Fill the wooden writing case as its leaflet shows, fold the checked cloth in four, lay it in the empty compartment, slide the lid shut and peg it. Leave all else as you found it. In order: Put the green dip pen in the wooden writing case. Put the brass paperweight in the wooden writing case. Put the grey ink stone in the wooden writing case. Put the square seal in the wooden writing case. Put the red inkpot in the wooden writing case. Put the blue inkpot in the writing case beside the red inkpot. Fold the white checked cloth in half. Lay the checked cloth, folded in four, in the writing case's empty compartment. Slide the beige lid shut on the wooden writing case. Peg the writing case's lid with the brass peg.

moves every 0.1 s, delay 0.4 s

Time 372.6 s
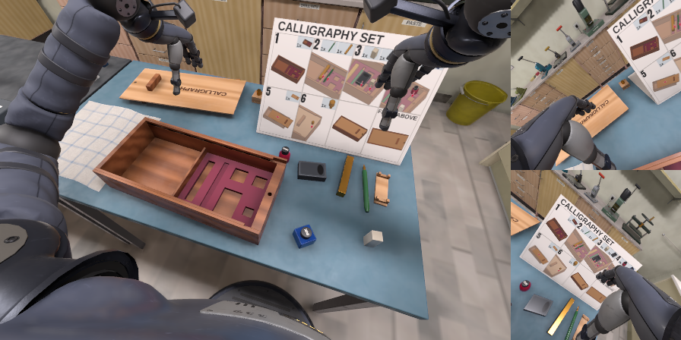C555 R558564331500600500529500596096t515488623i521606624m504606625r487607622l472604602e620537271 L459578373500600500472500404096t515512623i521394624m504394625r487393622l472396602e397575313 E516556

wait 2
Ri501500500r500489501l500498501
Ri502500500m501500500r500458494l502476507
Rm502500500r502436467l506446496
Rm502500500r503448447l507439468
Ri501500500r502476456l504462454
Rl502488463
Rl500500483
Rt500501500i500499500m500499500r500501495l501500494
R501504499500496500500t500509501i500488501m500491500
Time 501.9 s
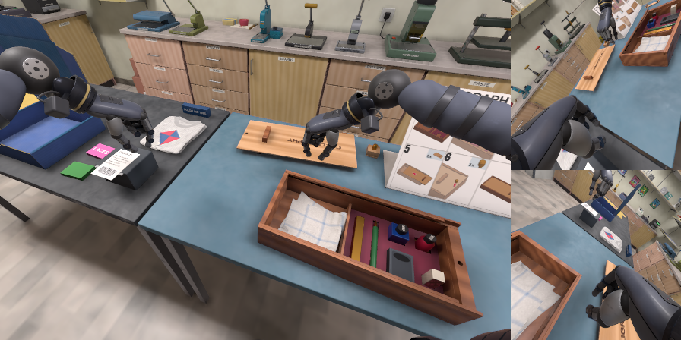C545 R540597362500600500409500541010t515529625i515564626m506544575r490540566l479539560e618552298 L430585356500600500418500443009t515470624i515437625m506456574r490459566l478461559e378554274 E489545

Rm501537508r498551519l492563517
Rm501518500r502528501l497539499
Ri501502500r502513497l500514495
Rl500506497
B504500500
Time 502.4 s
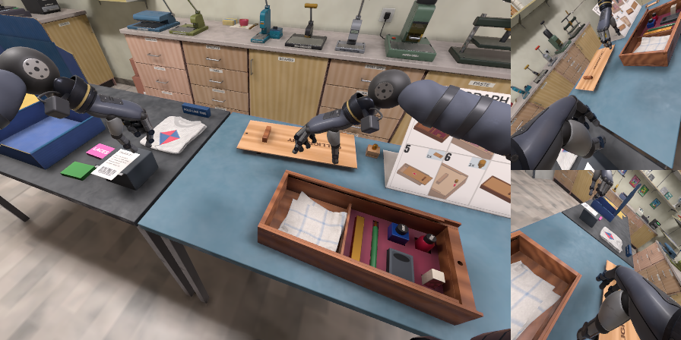C545 R540597362500600500409500541092t515491624i520603625m503594626r486586624l474576609e618552298 L430585356500600500418500443009t515470624i515437625m506456574r490459566l478461559e378554274 E489545

B517500500
B533500500
B544500500
B548500500
B544500501
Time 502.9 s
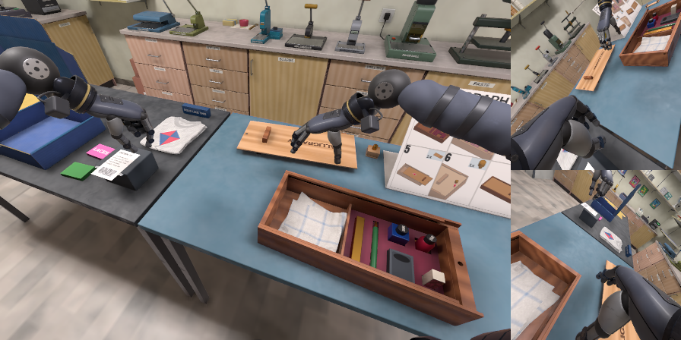C544 R540597363500600501409500541096t515488623i521606624m504606626r488607621l472604602e618552299 L429584356500600500418500443009t515470624i515437625m506456574r490459566l478461559e378554276 E489545

B533500501
B516500500
hold
hold
hold
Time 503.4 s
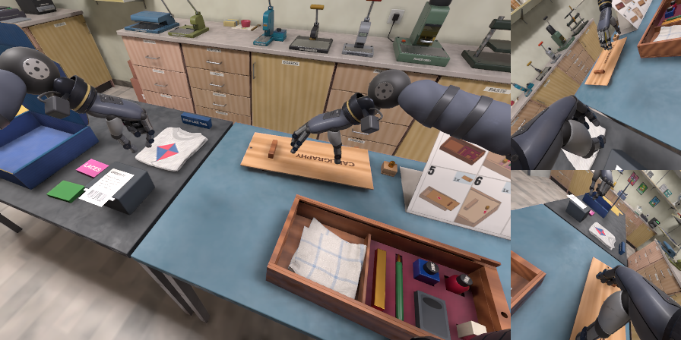C545 R540598362500600500409500541096t515488623i521606624m504606626r488607621l472604602e619552294 L430585356500600499418500443009t515470624i515437625m506456574r490459566l478461559e379554271 E489545

hold
hold
hold
hold
hold
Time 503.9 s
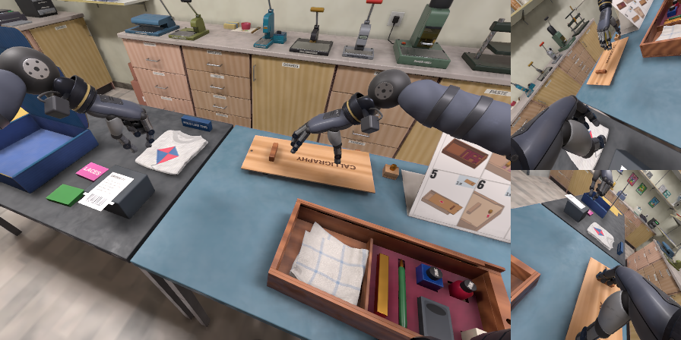C545 R540597362500600500409500541096t515488623i521606624m504606626r488607621l472604602e618552298 L430585356500600500418500443009t515470624i515437625m506456574r490459566l478461559e378554275 E489545

hold
hold
hold
R492503510500498500500t500514502i500489501m500493500r500491500l500495503
R483507521500497500500t500518502i500485501m500489500r500487500l501491505
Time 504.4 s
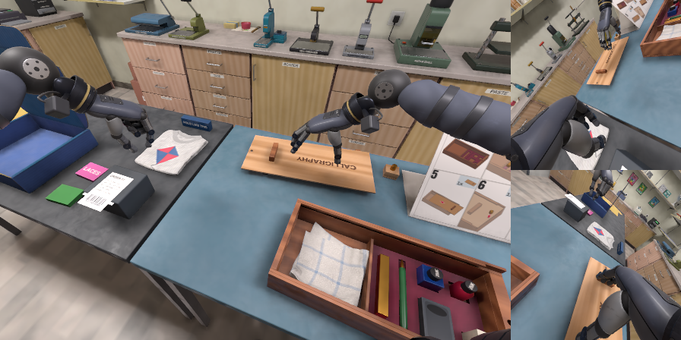C545 R540597362500600500409500541096t515488623i521606624m504606626r488607621l472604602e618552298 L430585356500600500418500443009t515470624i515437625m506456574r490459566l478461559e378554274 E489545

R474511532500495500500t500517501i500486500m500489499r500487500l501491504
R469513539500494500500t500512500i500488500m500488500r500487500l501491504
R467514540500494500500t500512500i500487500m500488500r500487500l500493503
R468513540500494500500t500514500i500487500m500488500r500487500l500487502e452507531
R470513537501494500500t500513500i500488500m500488500r500488500l500486501e452505526
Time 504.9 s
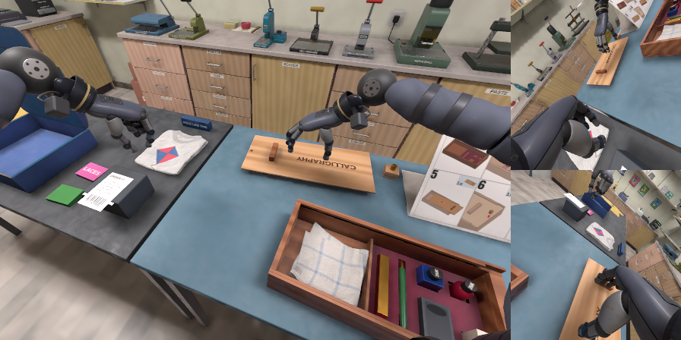C545 R535599369500600500407500538079t515502625i521593625m504598625r488597621l472598606e614553302 L430585356500600500418500443009t515470624i515437625m506456574r490459566l478461559e378554274 E489545

R474514532501495500500t500510500i500490500m500488500r500488500l500489500
R484517519t500502500i500495500m500488500r500495500l500491499
R494517508501499500500t500502500i500496500m500495500r500495500l500496500
R501511502t500499500i500499500m500501500r500497500l500496500
Rt500508498i500495499m500500499
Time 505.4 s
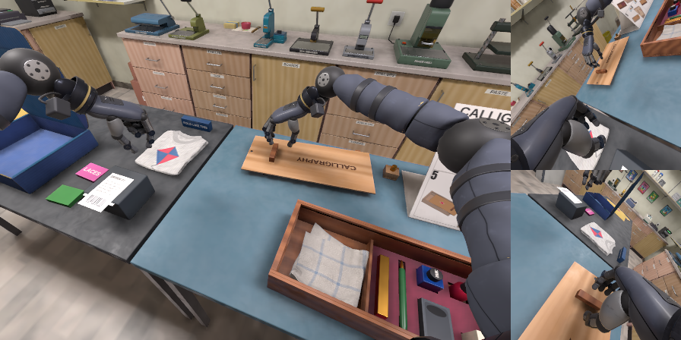C545 R519607389500600499404500527042t515520624i521575625m504579625r488577621l473580610e589557320 L430585356500600500418500443009t515470624i515437625m506456574r490459566l478461559e378554274 E489545

Rt500502500i500499500m500497500
Rt500507499i500497500m500497500
R499501500t501512497i500494499m500496499
R500509499t500498500i500501500m500499500
R501517499
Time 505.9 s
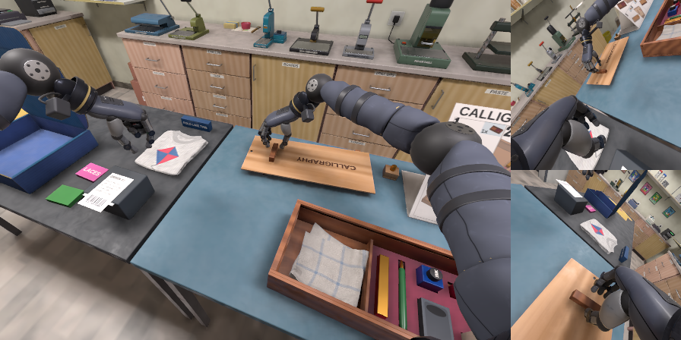C545 R516613393500600500403500525028t515527624i521568625m504572625r488570621l473573609e581561323 L430585356500600500418500443009t515470624i515437625m506456574r490459566l478461559e378555274 E489545

R501519499t499491502i500505501
R500516500
R499509500
R500503500
hold
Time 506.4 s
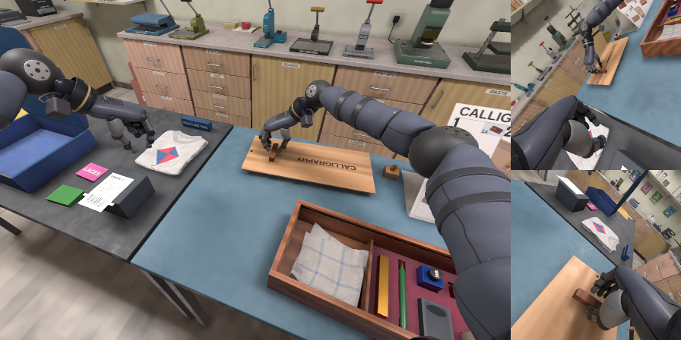C545 R516618393500600500403500525027t515527624i521568625m504569625r488570621l473572609e581563323 L430585356500600500418500443009t515470624i515437625m506456574r490459566l478461559e378554274 E489545

hold
Rt500504500i500496500m500496500r500497500l500496500
Rt500505500i500495500r500496500l500495500
Rt500505500i500495500m500495500r500496500l500495500
Rt500504500i500495500m500495500r500496500l500495500
Rt500504500i500495500m500495500r500496500l500495500
Ri500494500m500495500r500496500l500494500
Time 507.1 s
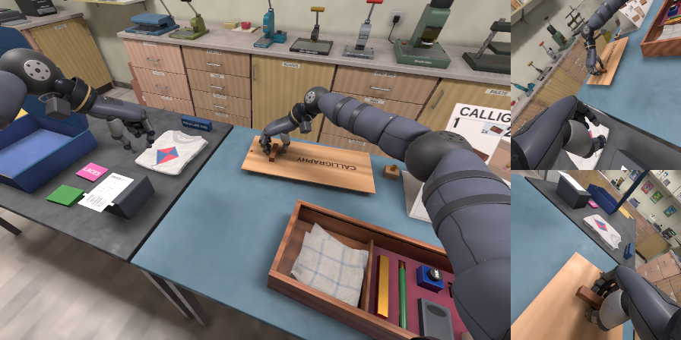C545 R516621393500600500403500525026t515526624i521567625m504567625r488569621l472570609e580565323 L430585356500600500418500443009t515470624i515437625m506456574r490459566l478461559e378554274 E489545

Rt500504500i500498500m500495500r500496500l500494500
Rt501515495i499492497m500497498r500493500l500495500
Rt504532486i499484493m500493496
Rt506543476i499477489m500489494r500494498
Rr501492497l501498499
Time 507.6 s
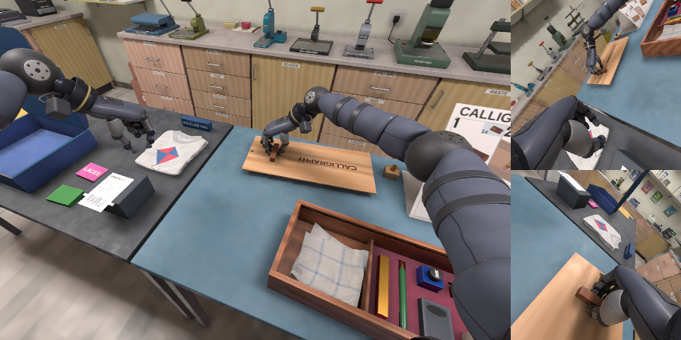C545 R516621393500600500403500525016t515531625i521561626m504562625r488563621l472563609e580565323 L430585356500600500418500443009t515470624i515437625m506456574r490459566l478461559e378554274 E489545

Ri500475489m501488495l501497499
Rr501494498
Rt503539478i503472488l500499500
Rr500497499
hold
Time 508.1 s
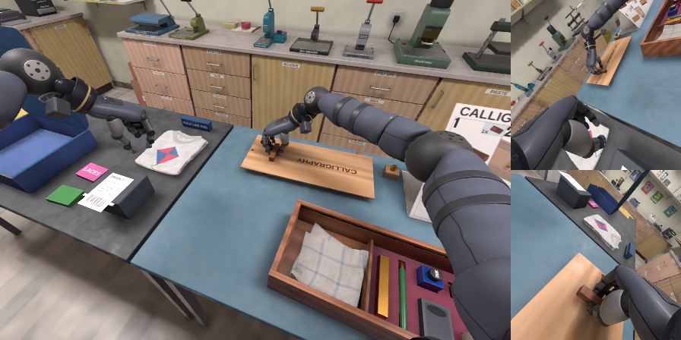C545 R516622393500600500403500525011t516535624i517561625m503560625r487559622l472558609e580565323 L430585356500600500418500443009t515470624i515437625m506456574r490459566l478461559e378554274 E489545

R500497499
R500486499t500539478l500499500
R500472500
R500458500e502476503
R500449499500501499500
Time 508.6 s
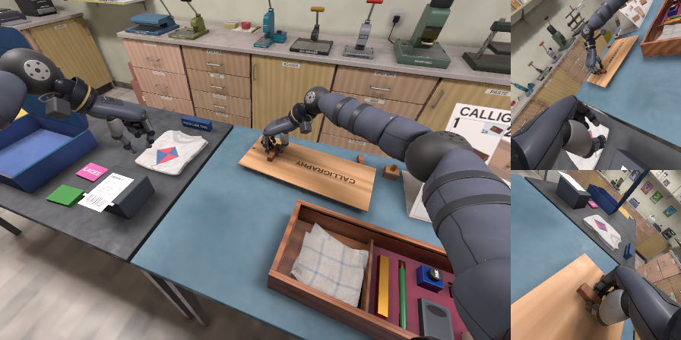C545 R516621393500600500403500525010t519535624i519562626m504559625r488556621l473556609e580565323 L430585356500600500418500443009t515470624i515437625m506456574r490459566l478461559e378554274 E489545

R500444497500502499500t499541477i501473488
R500446494499504499500
R502453489499510499500
R502459483500516499500e522474489
R503466479500518499500e524475486
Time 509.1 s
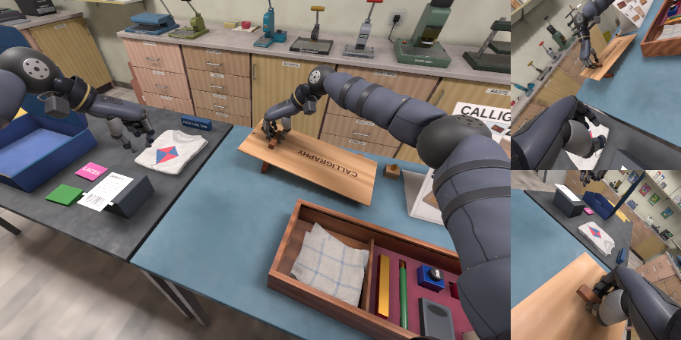C545 R516601393500600501403500526011t518534624i519561625m504558624r488555621l473555609e583553322 L430585356500600500418500443009t515470624i515437625m506456574r490459566l478461559e378554274 E489545

R503471479499518500500e521479486
R503476479499518500500e518483487
R502478480499519499500e515481487
R502482479499519499500t499541477i501474488m501491496
R502485479499518499500
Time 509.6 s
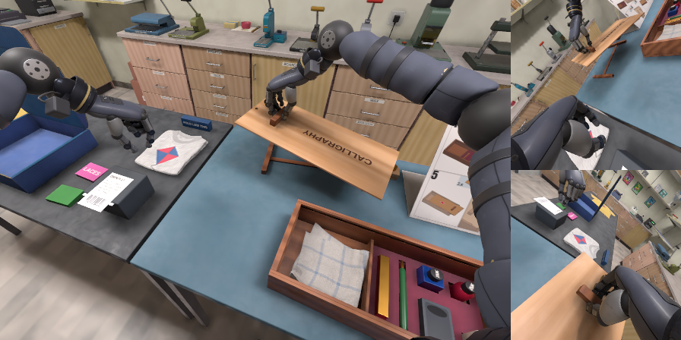C545 R517579385500600501413500548011t517533624i519560625m504558624r488556621l473555609e593541317 L430585356500600500418500443009t515470624i515437625m506456574r490459566l478461559e378554274 E489545

R503490479499518500500
R503494480499519500500
R503497480499519500500
R502500479499518499500
R502502479499518499500
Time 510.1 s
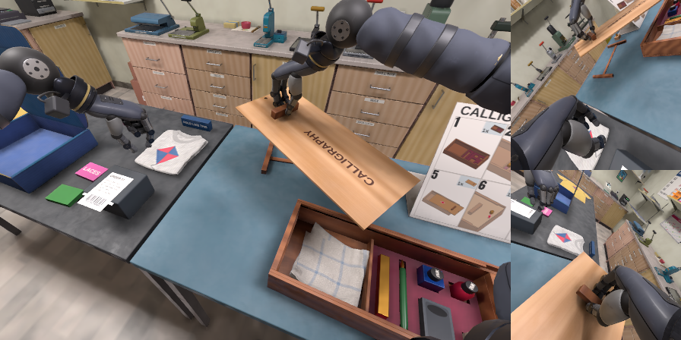C545 R519570374500600501434500575011t516533624i519560625m505559624r488556621l473555609e601533310 L430585356500600500418500443009t515470624i515437625m506456574r490459566l478461559e378554274 E489545

R502502480499518500500e501490496
R502501484498515500500
R502500489499510499500t498541477m500491496
R501500494499505499500
R500500498
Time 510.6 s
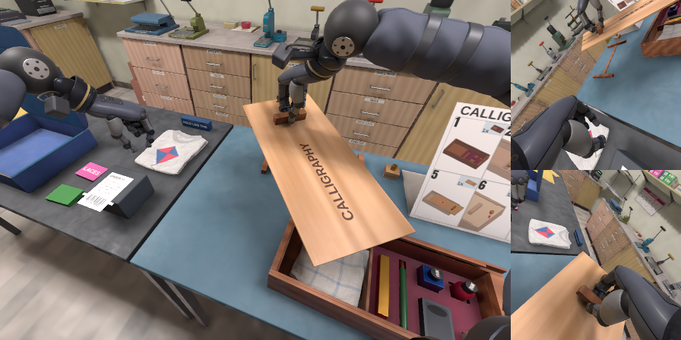C545 R520569364500600501460499592011t516533624i519560625m505559624r488556621l473555609e603531308 L430585356500600500418500443009t515470624i515437625m506456574r490459566l478461559e378554274 E489545

hold
hold
B500500498
B500500492
B500500483
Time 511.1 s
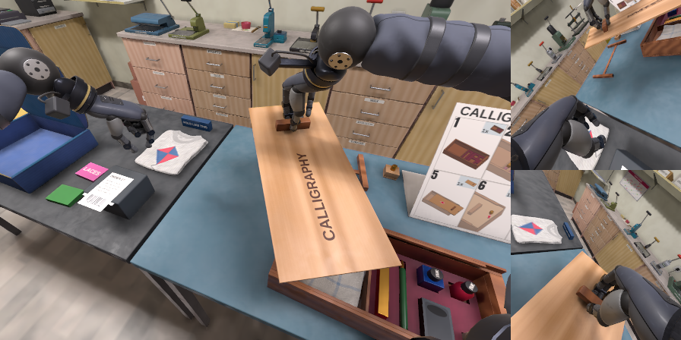C545 R521570359501600501476499597011t515533624i519560625m504559624r488557621l473555609e603528307 L430585356500600500418500443009t515470624i515437625m506456574r490459566l478461559e378554274 E489545

B500500474
L502499500 B500500466
R502499500 B499500458
L501500500 B499500451
R501499499 L501500500 B499500444
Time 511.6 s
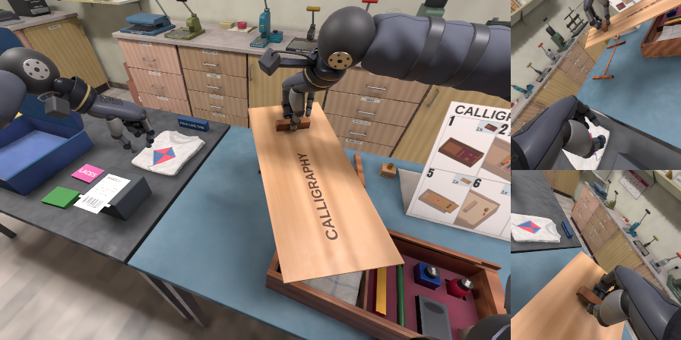C545 R521570359501600500476500597011t515533624i519560625m504559624r488557621l473555609e603528307 L430585356500600500418500443009t515470624i515437625m506456574r490459566l478461559e378554274 E489545

R501499499 B500500438
B499500433
L501499500 B499500428
R501499499 L501499499 B499500424
B500500421
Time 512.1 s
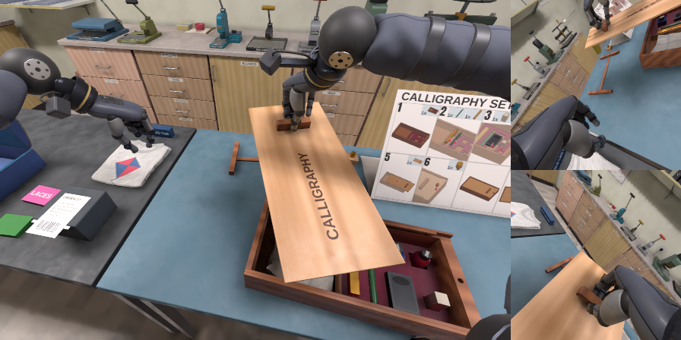C545 R521570359501600500476500597011t515533624i519560625m504559624r488557621l473555609e603528307 L430585356500600500418500443009t515470624i515437625m506456574r490459566l478461559e378554274 E489545

B499500419
B499500418
R500499499499501500500 B499500417
B499500418
R500499499 B499500420
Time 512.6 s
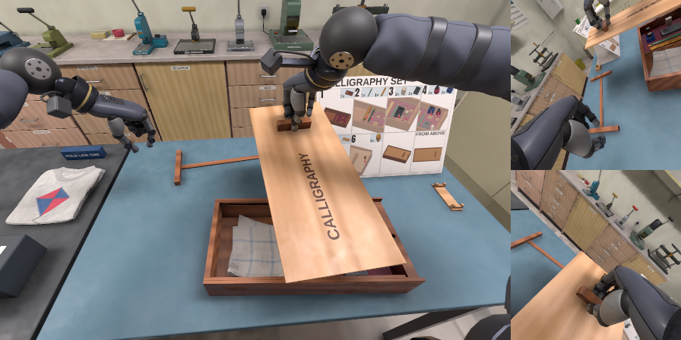C545 R521570359500600500476500597011t515533624i519560625m504559624r488557621l473555609e603528307 L430585356500600500418500443009t515470624i515437625m506456574r490459566l478461559e378554274 E489545

B499500423
B499500426
B499500430
B500500436
B500500442
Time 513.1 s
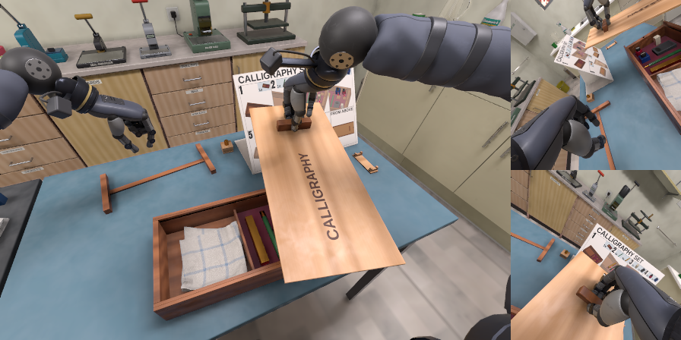C545 R521570359500600500477500597011t515533624i519560625m504559624r488557621l473555609e603528307 L430585356500600500418500443009t515470624i515437625m506456574r490459566l478461559e378554274 E489545

R499499500 B499500449
Rm500492497r500495498 B499500456
B500500463
R498499499 L499500499 B500500471
L498500500 B500500480
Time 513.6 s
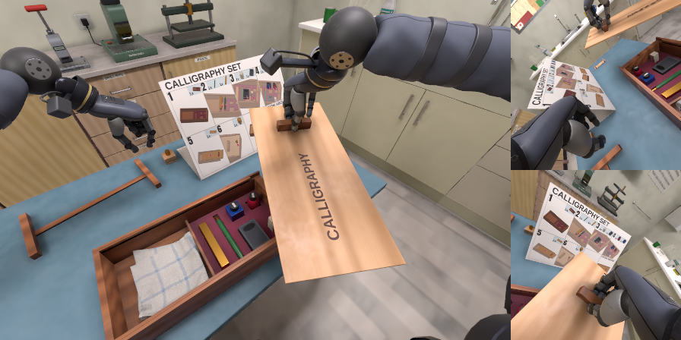C545 R521570359500600500477500597011t515533624i519560625m504559624r488557621l473555609e605528305 L430585356500600500418500443009t515470624i515437625m506456574r490459566l478461559e379554276 E489545

R499499500499499500500 L498500499 B500500489
R499498499
R499499499 L499500499
hold
hold
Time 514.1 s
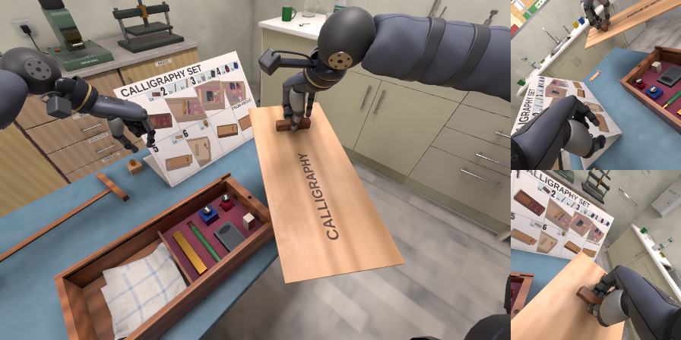C545 R521570359500600500477500597011t514533624i519560625m504559625r487557621l473555609e603528307 L430585356500600500418500443009t515470624i515437625m506456574r490459566l478461559e378554274 E489545

hold
R505501505499504500500
R510504510498509500500
R514507515498513500500
R517508519498516500500
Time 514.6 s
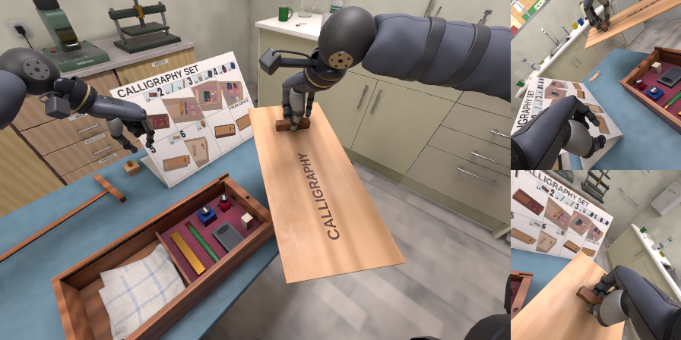C545 R521570359500600500476500597011t514533624i519560625m504559625r487557621l473555609e603528307 L430585356500600500418500443009t515470624i515437625m506456574r490459566l478461559e378554274 E489545

R519508520498518500500
R519508520498518500500
R518508520498517500500
R518508520497517500500
R518509520497518500500e493499505
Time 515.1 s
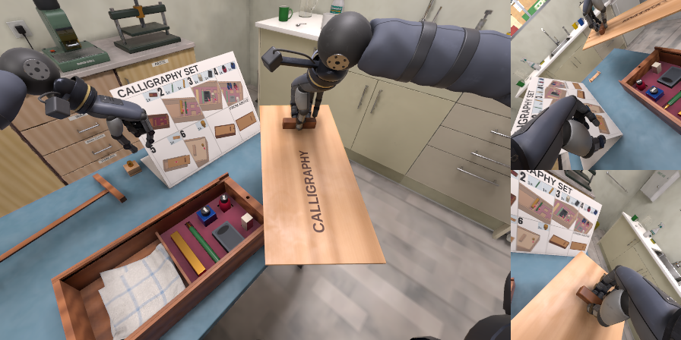C545 R526573365499600498494502600011t514533624i519560625m504559625r487557621l473555609e602530308 L430585356500600500418500443009t515470624i515437625m506456574r490459566l478461559e378554274 E489545

R519509520498518500500
R519508520498517500500
R519508520498517500500
R519508520498517501500
R518508520498517501500
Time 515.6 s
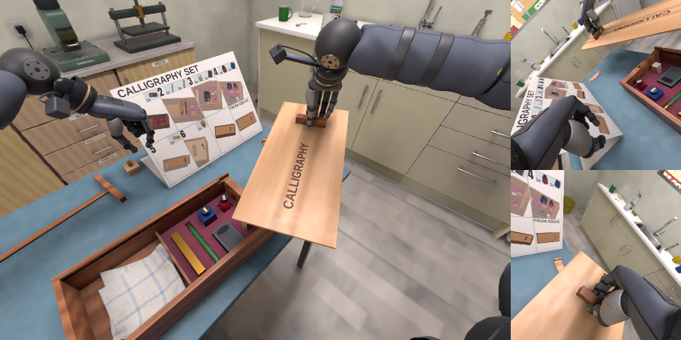C545 R538579377498600495530506595011t514533624i519560625m504559625r487557621l473555609e599531311 L430585356500600500418500443009t515470624i515437625m506456574r490459566l478461559e378554274 E489545

R518508520498517501500
R517508518498517501500
R514506514499514501500
R510504510499509500500
R506501505499504500500
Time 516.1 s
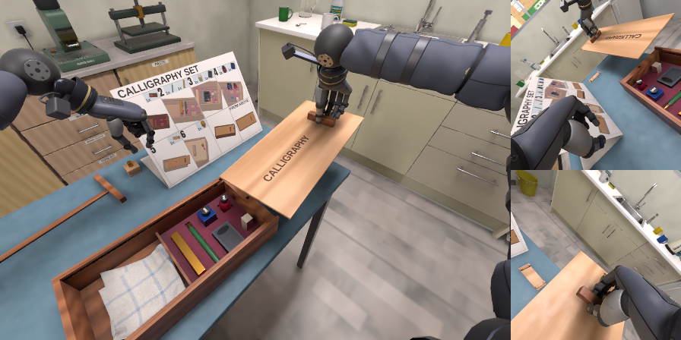C545 R547583387495600493556508582011t514533624i519560625m504559625r487558621l473555609e595533314 L430585356500600500418500443009t515470624i515437625m506456574r490459566l478461559e378555274 E489545

hold
R500499499500500501500
hold
hold
R498503500503498501500e504498497
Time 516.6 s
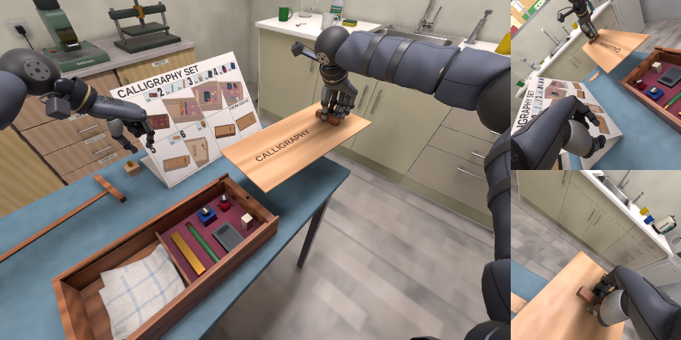C545 R553587394493599492573510568011t514533624i519560625m504559625r487557621l473555609e590535317 L430585356500600500418500443009t515470624i515437625m506456574r490459566l478461559e378555274 E489545

R497507499506497501500
R498508498507497501500
R498509498507496501500
R497509498507496502500
R497509498506497502500
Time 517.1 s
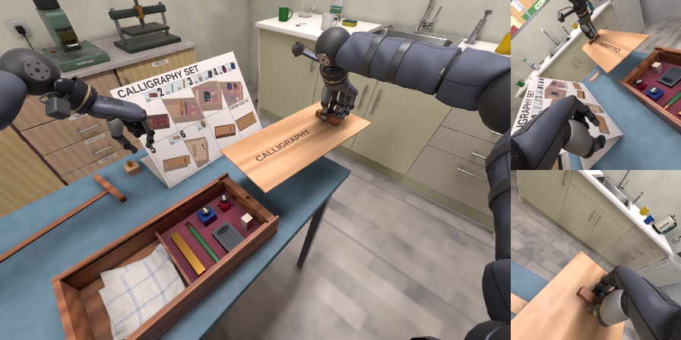C545 R553588394493600495572509569011t514533624i519560625m504559625r487557621l473555609e591535317 L430585356500600500418500443009t515470624i515437625m506456574r490459566l478461559e378554274 E489545

R499510498503498501500
R500510498i501476489r501494497
R503506496
R505501494500500501500
R506499493
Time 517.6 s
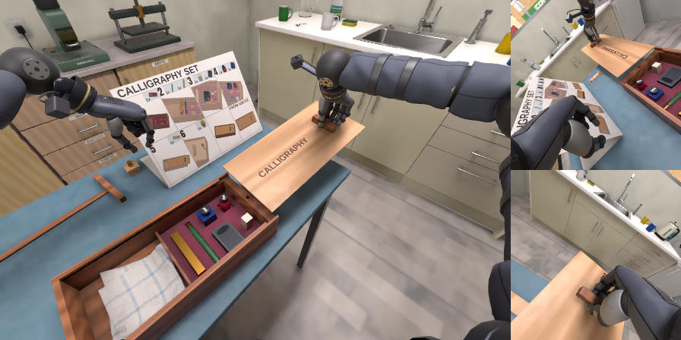C545 R552593394492599508567500574011t514533624i519560625m504559625r487558621l472555609e596537314 L430585356500600500418500443009t515470624i515437625m506456574r490459566l478461559e378554274 E489545

R505499494499500500500
R502502497497500498500
R499505500495500496500
R498508502494500496500
R497510502494500497500
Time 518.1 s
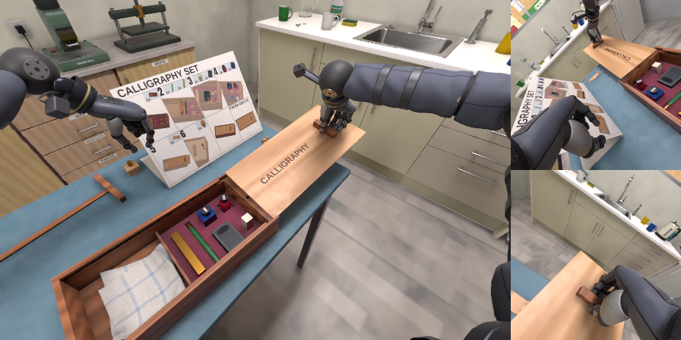C545 R553596392491599509567499575011t514533624i520560625m504559625r487557621l473555609e599539313 L430585356500600500418500443009t515470624i515437625m506456574r490459566l478461559e378554274 E489545

R498513502496500498500e490501506
R499516503497499500500
R499517502497499501500i499477490m500493498r501495498l501500500
R498517501497500501500
R494511496
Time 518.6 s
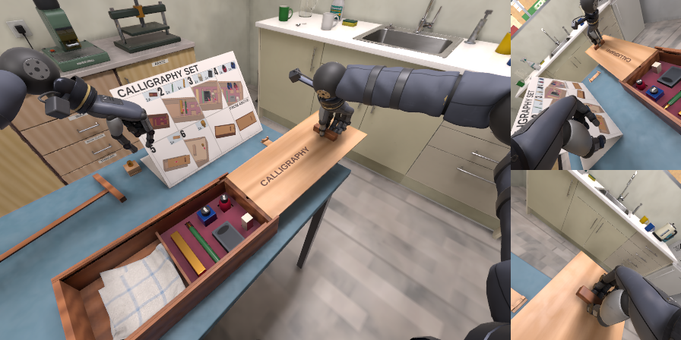C545 R553599392497600502568500574011t515533624i520560625m504559625r487557621l473555609e595539315 L430585356500600500418500443009t515470624i515437625m506456574r490459566l478461559e378554274 E489545

R489503491i495481492l500499500
R487500489
R488499488
R488500488t501541477i495478490m501492496l501500500
R487500488
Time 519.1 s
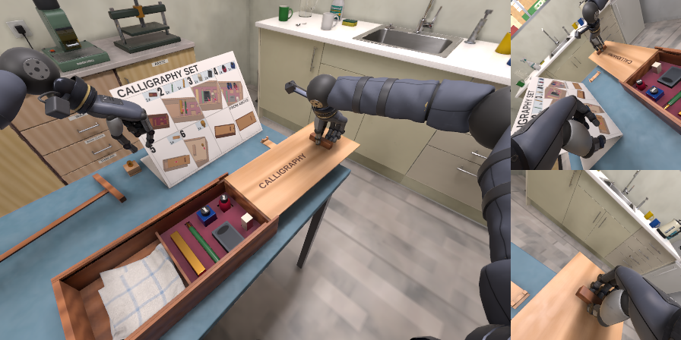C545 R552608392497600497568504573012t515533624i527560626m504559625r487558621l474555609e592542318 L430585356500600500418500443009t515470624i515437625m506456574r490459566l478461559e378554274 E489545

R486500488i497476489
R488500489i500474488m500491496l500499499e497497501
R493499493e497496501
Rt506540478i503472487l499499500
hold
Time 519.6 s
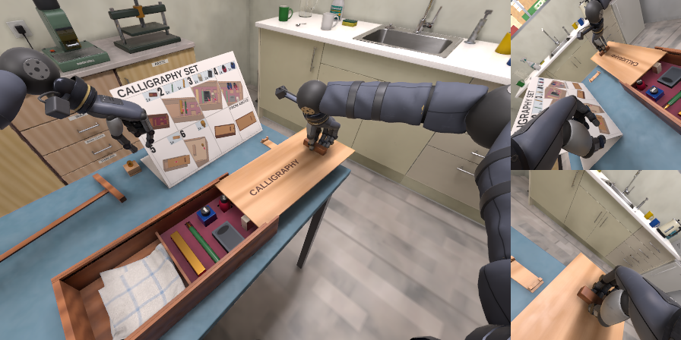C545 R544608385497600497567504574012t511534624i519561626m504560626r487559621l474556609e590542318 L430585356500600500418500443009t515470624i515437625m506456574r490459566l478461559e378554274 E489545

Rt506540478i501474488l499500500
R498499498
R489500490
R479500481
R471500474
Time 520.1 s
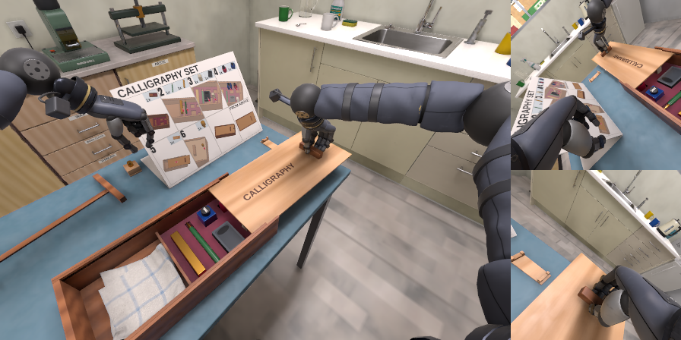C545 R542609383497600497568504574012t512534624i521561626m503560625r487559621l473555609e590541319 L430585356500600500418500443009t515470624i515437625m506456574r490459566l478461559e378554274 E489545

R467500471t506541478i499475489r501494498l499499500e485497506
R466500470500499500500e481496507
R467500469e479497507
R466500469t506540477l499501500e478497507
R466500469
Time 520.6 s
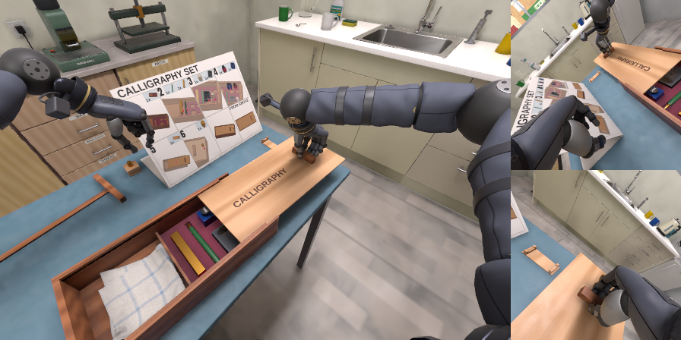C545 R532609375497600498567504574012t512534624i521561626m503560625r487559621l473555609e585541321 L430585356500600500418500443009t515470624i515437625m506456574r490459566l478461559e378554274 E489545

R466500469500500499500
R466500469t507540478l500499500
R466500469
R466501468e466498504
R466501469500500500500l501500500e461488501
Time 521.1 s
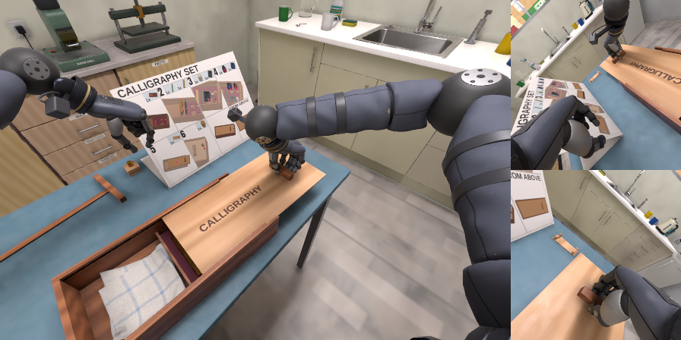C545 R514609358498600498567503574011t512534624i521561626m503560625r488559621l471556609e572540325 L430585356500600500418500443009t515470624i515437625m506456574r490459566l478461559e378554274 E489545

R467501469e460489499
R467501470500500500500e461497498
R469501472500500500500
R477501479
R485501486t507540478i498474488l499499500
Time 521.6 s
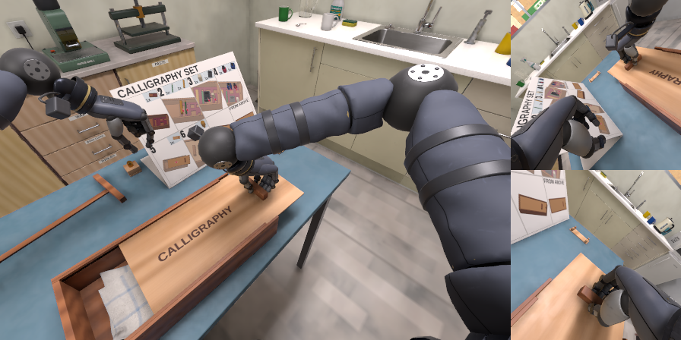C545 R497609343499600499567502574011t513534624i521561626m503560625r488559621l472555609e557538326 L430585356500600500418500443009t515470624i515437625m506456574r490459566l478461559e378554274 E489545

R490501490
R491501492
R490501493i496476489l499501500
R491501493
R495501496
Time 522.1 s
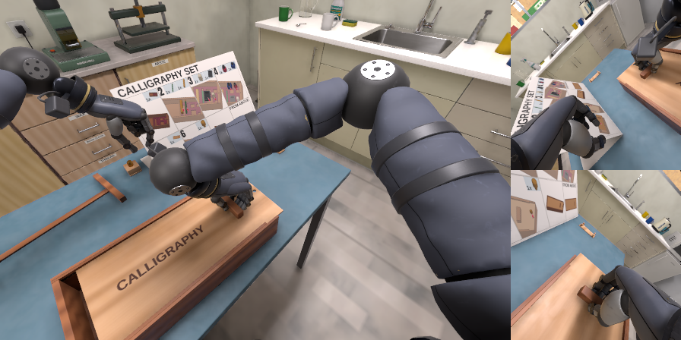C545 R483609329499600499567501574011t514534624i523561626m503560625r488559621l472556609e540538325 L430585356500600500418500443009t515470624i515437625m506456574r490459566l478461559e378554274 E489545

R499501499500500500500i504472487l500499500
R500501501
hold
R500500500i501474487r500494497l500501500
hold
